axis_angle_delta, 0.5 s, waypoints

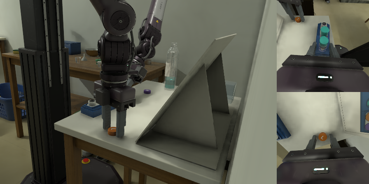R 385 -182 16, 0 0 -100, 97 -25 0, 45. L 264 -7 47, -8 -78 -61, -99 11 0, 44. Base. Camera 691 -599 289, -47 83 -31, 86 51 5

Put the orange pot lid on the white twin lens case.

right position: 0.0 0.0 0.0; rotation: 0.06 1.00 0.05 0.2; gripper: 0.0
left position: 0.0 0.1 0.0; rotation: 0.00 0.99 0.14 0.1; gripper: 0.1
base: 0.0 0.0 0.0
